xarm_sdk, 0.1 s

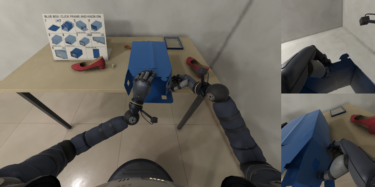R 541 -172 49, 28 76 -59, 93 -37 -3, 77, tips 15 2 125, 21 95 125, 4 92 125, -12 93 122, -28 94 107. L 512 -56 137, 89 -46 9, 8 -4 -100, 0, tips 15 -41 124, 21 -52 126, 4 -52 125, -12 -51 122, -28 -51 110. Base. Head 0 50. Camera 127 0 459, 64 0 -76, 0 -100 0
right.set_servo_cartesian([540.6, -172.4, 49.4, -176.9, -54.0, 66.1])
right.set_gripper_position(678)
right.move_thumb(14.7, 1.9, 124.8)
right.move_index(21.2, 94.8, 125.2)
right.move_middle(4.1, 92.3, 125.4)
right.move_ring(-12.5, 92.9, 121.7)
right.move_little(-28.1, 94.3, 107.4)
left.set_servo_cartesian([512.3, -56.0, 137.4, -84.8, 0.4, -117.2])
left.set_gripper_position(0)
left.move_thumb(14.8, -41.0, 124.1)
left.move_index(20.9, -51.6, 125.7)
left.move_middle(3.7, -52.4, 124.7)
left.move_ring(-12.2, -51.3, 121.9)
left.move_little(-27.9, -51.4, 110.1)
base.move(0.0, 0.0, 0.0)
head.move(0.1, 49.9)

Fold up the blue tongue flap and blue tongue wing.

right.set_servo_cartesian([540.5, -164.3, 48.3, -176.9, -54.0, 57.6])
right.set_gripper_position(668)
right.move_thumb(14.8, 1.8, 124.8)
right.move_index(21.1, 91.7, 125.2)
right.move_middle(3.8, 92.7, 125.3)
right.move_ring(-12.5, 93.6, 121.7)
right.move_little(-28.1, 94.4, 107.5)
left.set_servo_cartesian([512.4, -59.2, 135.2, -84.9, -0.3, -117.8])
left.move_thumb(17.5, -73.6, 107.0)
left.move_index(19.1, -31.8, 115.9)
left.move_middle(4.1, -48.4, 123.1)
left.move_ring(-10.9, -43.0, 118.8)
left.move_little(-26.6, -47.3, 108.7)
base.move(-0.1, 0.0, 0.0)
head.move(0.3, 49.9)
